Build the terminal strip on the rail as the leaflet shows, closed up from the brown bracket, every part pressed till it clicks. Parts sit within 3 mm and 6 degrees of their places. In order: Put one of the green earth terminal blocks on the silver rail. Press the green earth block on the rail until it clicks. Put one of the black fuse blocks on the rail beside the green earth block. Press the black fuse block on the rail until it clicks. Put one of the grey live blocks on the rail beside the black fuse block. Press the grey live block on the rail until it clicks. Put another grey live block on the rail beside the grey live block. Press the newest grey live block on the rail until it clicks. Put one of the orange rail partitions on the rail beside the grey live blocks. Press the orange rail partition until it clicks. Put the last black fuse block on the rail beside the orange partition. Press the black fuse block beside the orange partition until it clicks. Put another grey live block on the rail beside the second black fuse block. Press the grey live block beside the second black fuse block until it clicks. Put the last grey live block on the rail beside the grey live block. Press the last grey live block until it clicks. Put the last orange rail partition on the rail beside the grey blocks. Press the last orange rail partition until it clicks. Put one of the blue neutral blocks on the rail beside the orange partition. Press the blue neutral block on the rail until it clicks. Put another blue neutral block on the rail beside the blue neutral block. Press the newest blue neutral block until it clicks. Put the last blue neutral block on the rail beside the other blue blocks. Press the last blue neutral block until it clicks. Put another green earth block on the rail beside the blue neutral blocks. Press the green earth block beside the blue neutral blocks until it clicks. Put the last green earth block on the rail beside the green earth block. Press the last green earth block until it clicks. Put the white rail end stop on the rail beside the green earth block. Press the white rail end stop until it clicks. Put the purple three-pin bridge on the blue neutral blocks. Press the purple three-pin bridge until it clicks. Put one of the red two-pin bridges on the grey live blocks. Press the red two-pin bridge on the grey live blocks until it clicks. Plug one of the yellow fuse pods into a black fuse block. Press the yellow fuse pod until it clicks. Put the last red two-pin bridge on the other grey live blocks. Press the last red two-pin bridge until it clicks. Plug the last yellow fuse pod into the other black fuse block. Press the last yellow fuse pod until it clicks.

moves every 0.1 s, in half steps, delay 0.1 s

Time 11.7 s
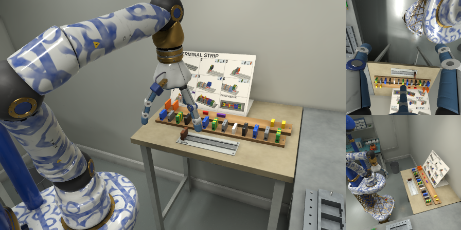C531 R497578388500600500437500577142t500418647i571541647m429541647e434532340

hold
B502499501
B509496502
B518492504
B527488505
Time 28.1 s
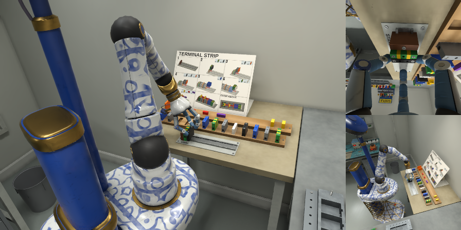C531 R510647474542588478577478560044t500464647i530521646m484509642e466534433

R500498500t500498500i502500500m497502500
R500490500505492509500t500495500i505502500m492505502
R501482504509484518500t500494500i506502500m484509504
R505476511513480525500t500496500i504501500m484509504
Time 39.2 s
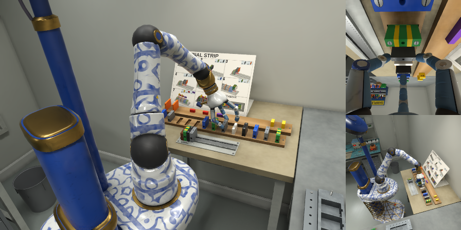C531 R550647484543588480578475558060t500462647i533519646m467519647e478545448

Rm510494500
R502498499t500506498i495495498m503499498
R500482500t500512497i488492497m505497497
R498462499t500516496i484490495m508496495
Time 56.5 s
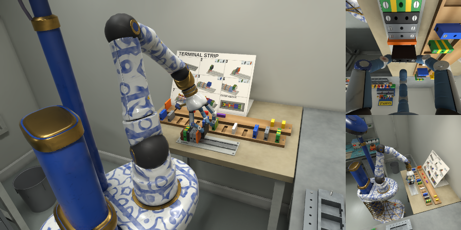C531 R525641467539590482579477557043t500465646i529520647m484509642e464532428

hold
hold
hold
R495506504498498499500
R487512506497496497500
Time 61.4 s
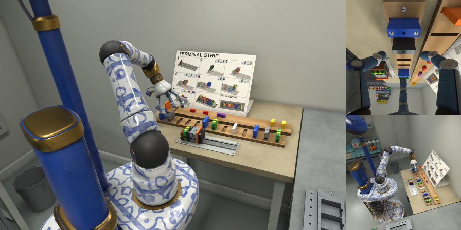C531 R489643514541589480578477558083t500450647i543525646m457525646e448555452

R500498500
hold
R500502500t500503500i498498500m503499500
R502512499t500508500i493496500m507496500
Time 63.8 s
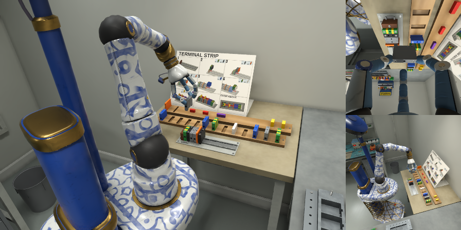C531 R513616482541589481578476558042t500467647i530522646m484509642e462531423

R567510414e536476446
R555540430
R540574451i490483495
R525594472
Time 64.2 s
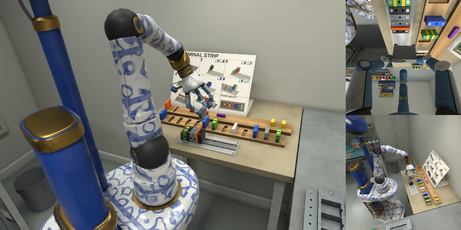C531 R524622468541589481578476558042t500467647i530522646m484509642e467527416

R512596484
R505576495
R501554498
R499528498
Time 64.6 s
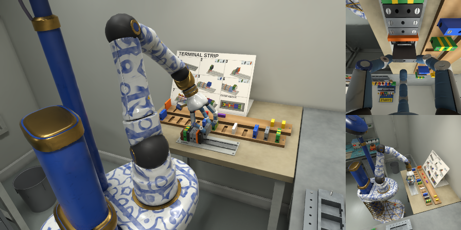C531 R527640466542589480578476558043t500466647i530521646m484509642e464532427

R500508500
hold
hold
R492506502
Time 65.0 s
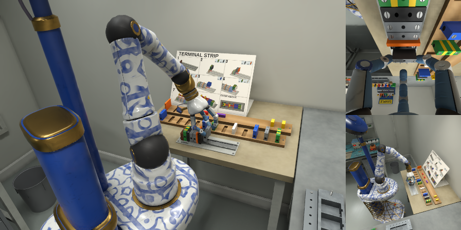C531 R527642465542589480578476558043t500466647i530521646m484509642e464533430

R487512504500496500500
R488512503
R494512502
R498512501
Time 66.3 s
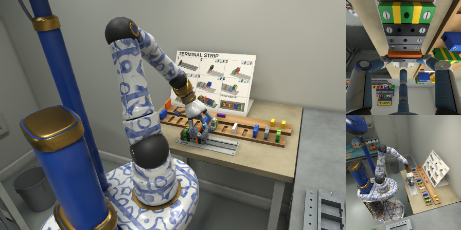C531 R525646466542589481577476559044t500465647i531522647m484509642e462535432

R501498502t500499500i502500500m497502500
R501496502501498502500t500498500i502501500
R501490502503492510500t500492500i508503500m486508503
R501484502507486519500i507502500m484509504
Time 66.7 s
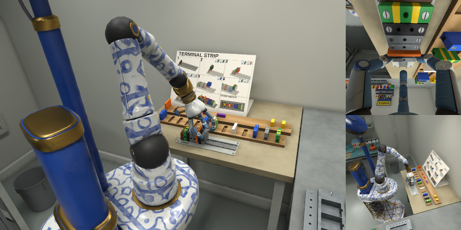C531 R525646467541589482576477560050t500463647i533523647m482511642e463534432

R505478511512480526500t500496500i505500500m485508504
R512476521512476528500i500498500m491505502
R520484532515476529500i498497500
R521496538515476529500
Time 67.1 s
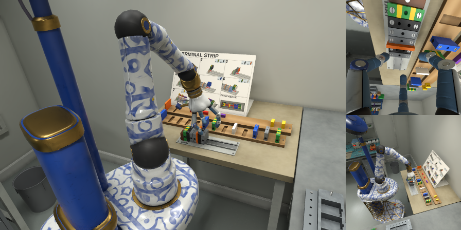C531 R526642470526596494570485570069t500457647i539523647m465520647e472530424

R518506532515476529500m498501500
R510512522512478528500m499501500
R505520509507486519500
R501528502504494507500
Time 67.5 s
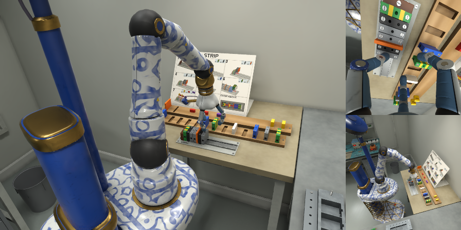C531 R529643476506600506560492579069t500457647i537521647m464521647e481530425

R500528500
R500532500
hold
hold
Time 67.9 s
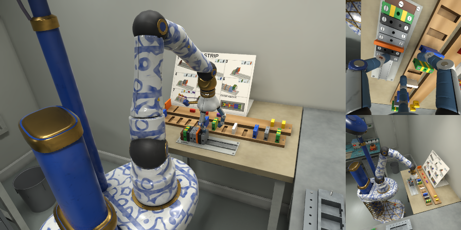C531 R528645476503600504559495580067t500460645i537521647m464521647e484532428

Rt500497503
Rt500496503
R503520503t500493503i502502500m497502500
R509496502507502494500t500487503i506504500m493504500
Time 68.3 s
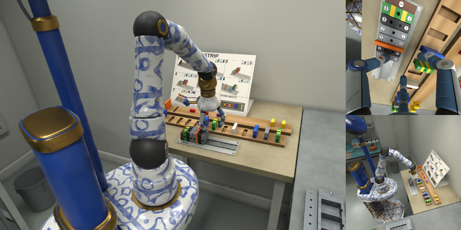C531 R529645476503600504559496580067t500459645i537521647m464521647e484532428

R520470498505504490500t500486503
R551468488502508485500t500487501
R580482481496514480500t500499499e501506516
R599498482492516479500t500504499
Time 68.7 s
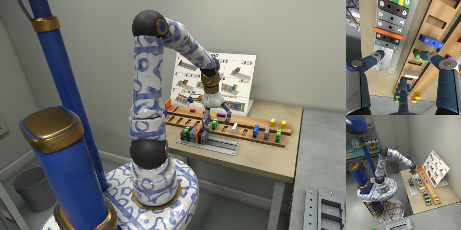C531 R536641474509599504562491578086t500444648i542525647m457525647e484531425

R603502481492518479500
R606500478491518477500
R607500480491518477500
R605502480490518478500t500501500
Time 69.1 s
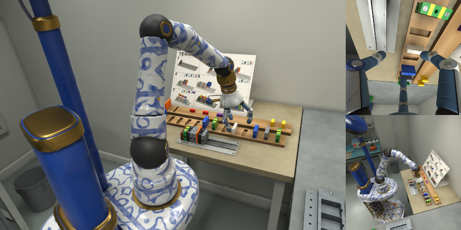C531 R559641470524597496570486570084t500449647i543525647m457525647e487535434

R604502478490520478500
R601504482492518479500
R593506484492516479500
R573508485493512483500
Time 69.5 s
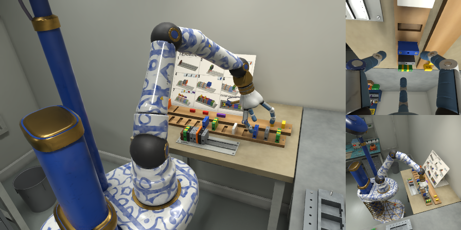C531 R583641465537592484577479560083t500450647i543525647m457525647e495546446

R549508490495508489500
R526506495498504494500
R508502498499502496500
hold
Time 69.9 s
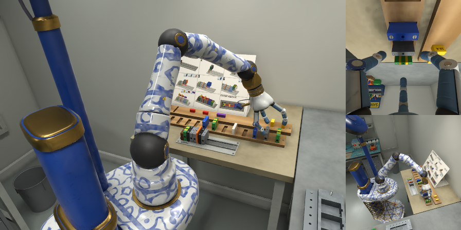C531 R590642464541589481578477558083t500450647i543525647m457525647e498549449

hold
R502514499499500498500t500503500i498498500m502498500
R502528499t500508500i493496500m507496500
R500526500499500498500t500512500i490494500m510494500
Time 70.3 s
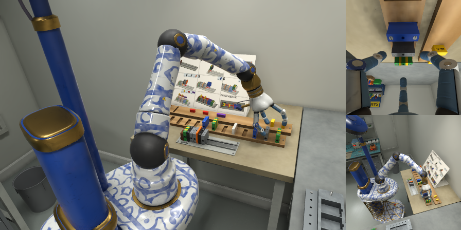C531 R590645464542589480578476558078t500453647i541524647m459523647e497551450

R499516498499500498500t500512500i490494500m510494500
Rt500513500i489494500m510494500
Rt500513500i489494500m511494500
Rt500500499i501500499m511494500
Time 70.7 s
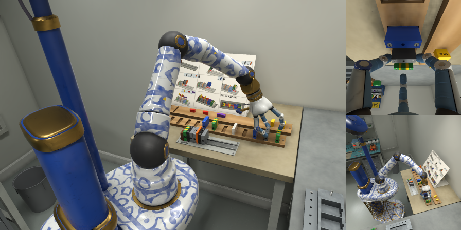C531 R590647464543588480578475558054t500465648i532521648m471516647e497552451

R500498500t500504498i497495498m501499499
R500480500t500508497i491491497m504498498
R496458501t500514496i485489495m507496495e485486492
R479436500t500514496i483489495m510495496
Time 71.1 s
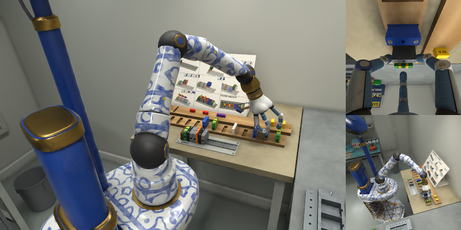C531 R590643464543588480578475558048t500466647i531521647m478513645e496550450

R459426501i485487495m507496497
R432438501i487485495
R408460499i489483495
R396478501
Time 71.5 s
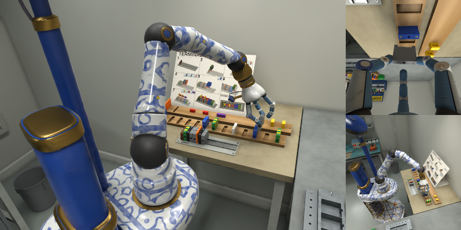C531 R579631464543588481578475558042t500467647i528523646m484509642e488543445

R394490499
R392498500
R392502500499500502500i490482495
R392508500
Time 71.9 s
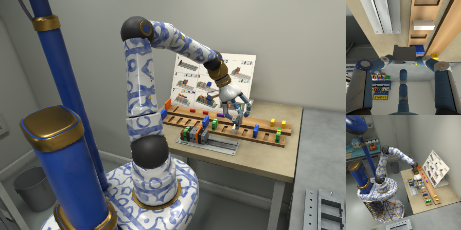C531 R556629464543588481578475558042t500467647i528523647m485509642e473536436

R396516499
R406534500e452500485
R423548499e458510506
R450552500
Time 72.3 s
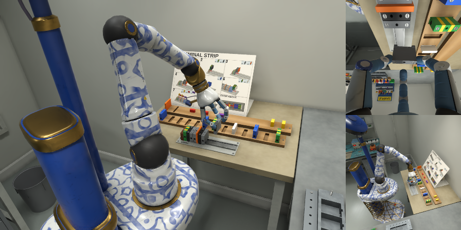C531 R535635464542589481578476558042t500467647i528522647m485509642e462533429

R479542500t500513496i490482494
R496526499
hold
hold
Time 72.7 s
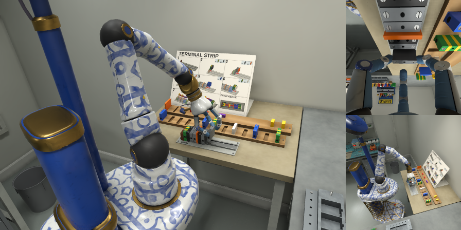C531 R531643464542589480578476558042t500467647i530521647m485509642e458536433

R500498500
R498500501
R492506502
R487514504499498502500
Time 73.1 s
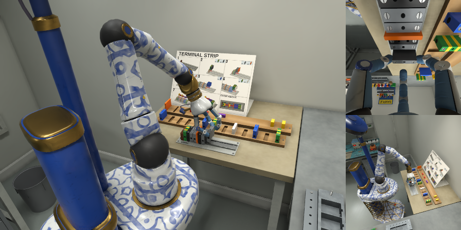C531 R530643464542589480578476558042t500467647i530521647m485509642e458536433

R488516503
R492514502498498501500i489482495
R496512501
R498512501
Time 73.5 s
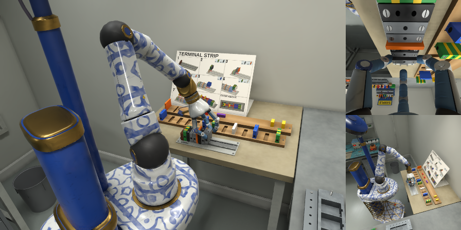C531 R528646465541589480577477559042t500467647i530521647m485509642e457537435

hold
R500502500
hold
hold
R500498500t500510497i489490496
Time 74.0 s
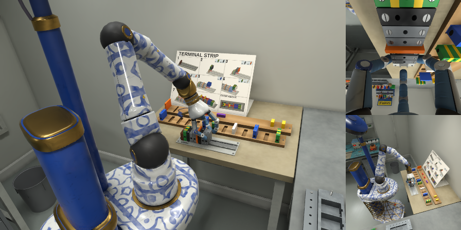C531 R528647465541589480577477559042t500467647i530521647m485509642e457538436

R500496500t500503499i497495499
Rt500499500i501500500
Rt500499500i502500500m499501500
Rt500498500i502500500m498501500
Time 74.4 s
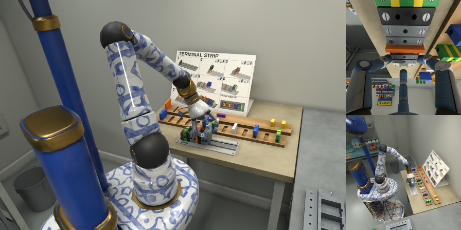C531 R528647465541589480577477559045t500465647i531522647m485509642e457538436

R500498500501498502500t500498500i502500500m497502500
R501492502505492509500t500494500i505501500m492505502
R501484504509486518500t500493500i507502500m484509504
R505476511511480524500t500495500i505501500m484509504
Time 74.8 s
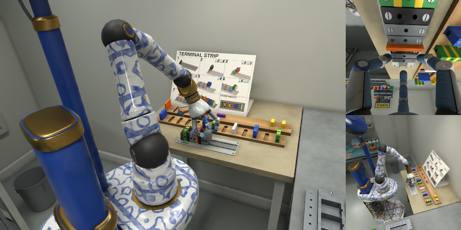C531 R528646465538591483576479562053t500461647i535523647m480512643e459536434

R510474520512476528500i502499500m488507503
R518484532515476529500i499498500m493504501
R523496535515476529500
R520502532515476529500i499498500m498501500
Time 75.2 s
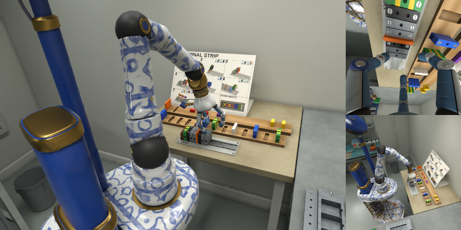C531 R530642471521598497568488572068t500458647i538523647m465520646e472531426

R512508521514476527500
R505520511509486518500
R501528504
R500526500
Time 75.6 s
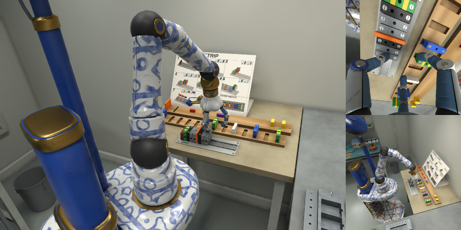C531 R532645475505600506559493580068t500458646i537521647m464521646e482532428

R500530500
R501528502
hold
R501526504t500497503
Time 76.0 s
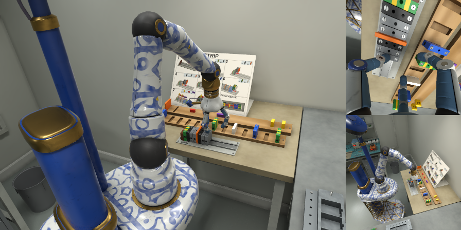C531 R532645474503600504559495580067t500460645i537521647m464521646e483533430

Rt500496503
R501520504t500493504i502502500m496502501
R498492507t500485504i507504500m492505501
R490464515506502492500t500481503i509505500m490505500
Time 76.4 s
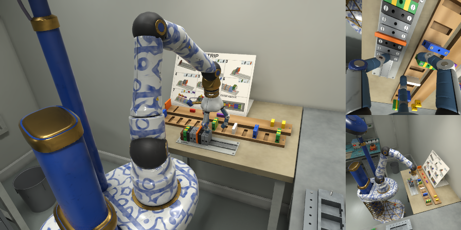C531 R532645475503600503559495580074t500455647i539523647m461523647e482533429

R472462539504506491500t500484500
R454476565500510492500t500498499e461506517
R445494582498512492500t500504499e455518540
R439498586498512492500
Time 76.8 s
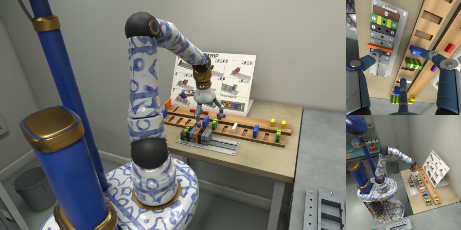C531 R525639485508600503563492577093t500442648i546526647m454526647e478532429

R441498584498512492500t500503499
R441500585496514493500
R441500585496514493500
R441500585496512493500
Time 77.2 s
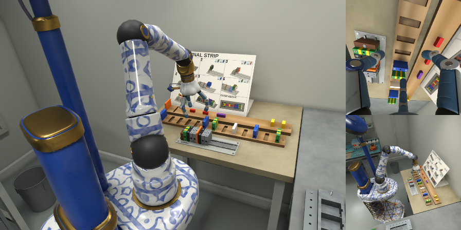C531 R511639505514599499571491570090t500447647i546526647m454526647e466541443

R441500585498512494500
R441502585498512494500
R441502585496512493500e468566557
R441502585496512493500e473574558
